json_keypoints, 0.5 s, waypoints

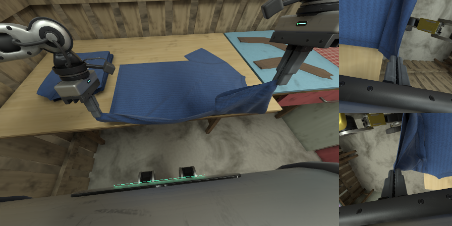R 299 -299 1023, -35 0 -94, 94 2 -35, 2. L 333 210 898, -32 0 -95, -95 -2 32, 2. Base. Head -6 57. Camera 109 -7 1209, 54 -5 -84, -10 -99 0
{"right": {"points": [340.2, -299.1, 1135.1, 288.5, -299.0, 1026.3, 309.2, -298.7, 1018.7]}, "left": {"points": [370.5, 210.1, 1011.9, 322.2, 209.7, 901.5, 343.2, 210.1, 894.6]}, "base": [0.0, 0.0, 0.000], "head": [-0.100, 1.000]}

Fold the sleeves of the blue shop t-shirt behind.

{"right": {"points": [396.9, -295.8, 1147.5, 344.3, -296.4, 1039.2, 362.9, -296.1, 1032.0]}, "left": {"points": [406.9, 209.5, 1006.8, 344.4, 209.2, 903.9, 362.2, 209.6, 895.0]}, "base": [-0.2, 0.0, 0.000], "head": [-0.100, 0.998]}
